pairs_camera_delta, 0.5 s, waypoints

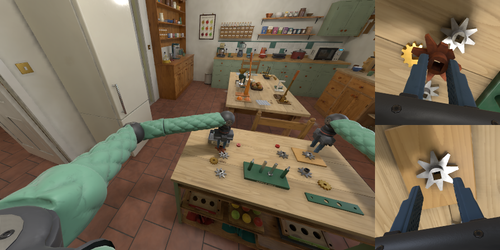R 824 150 826, 1 81 58, -29 56 -78, 40. L 216 135 821, 1 81 58, 99 6 -10, 25. Base. Camera 1499, -1 -81 -59

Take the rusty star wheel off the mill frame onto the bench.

R: position x=+0 y=+0 z=+0 rotation rx=+0.0 ry=+0.0 rz=+0.0 | L: position x=-74 y=+28 z=+76 rotation rx=+0.1 ry=-0.1 rz=+0.1 grip=-25 | base forward=+0 left=+0 turn_left=+0.0
